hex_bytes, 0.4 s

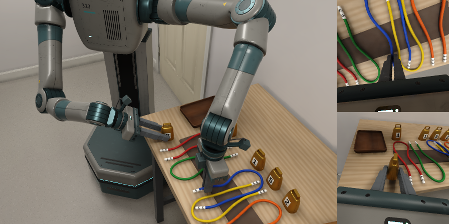R -11 787 737, 86 50 12, 14 0 -99, 33. L 124 784 507, 0 100 0, 23 0 -97, 6. Camera 814, 0 68 74, 100 0 0

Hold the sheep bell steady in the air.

92285976D7E7814811D1097174D3D97D77CCA74FFD
